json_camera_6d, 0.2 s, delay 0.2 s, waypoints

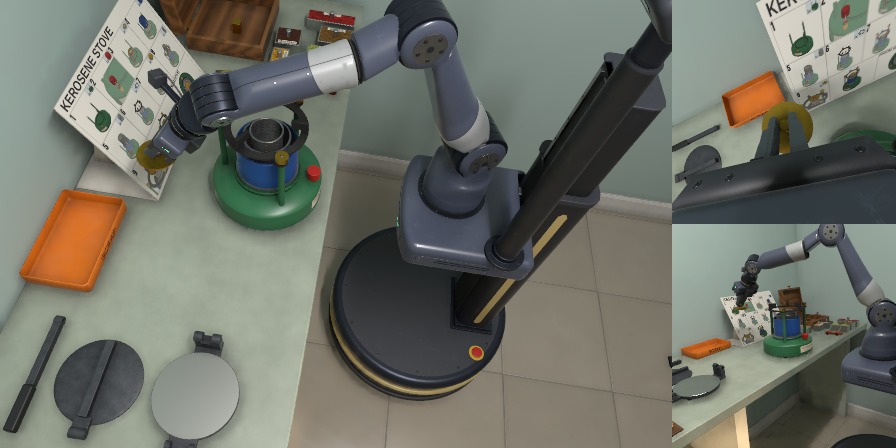R -339 -144 991, -67 23 71, 31 -78 54, 15. Base. Camera 1035, 9 -54 -84
{"arm": {"position": [-0.339, -0.144, 0.991], "rotation": [-0.677, -0.578, -0.456, 0.306, -0.784, 0.540], "gripper": 0.015}, "base": [0.000, 0.000, 0.000]}

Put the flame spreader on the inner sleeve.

{"arm": {"position": [-0.249, -0.196, 0.993], "rotation": [-0.681, -0.574, -0.454, 0.306, -0.787, 0.536], "gripper": 0.012}, "base": [0.000, 0.000, 0.000]}
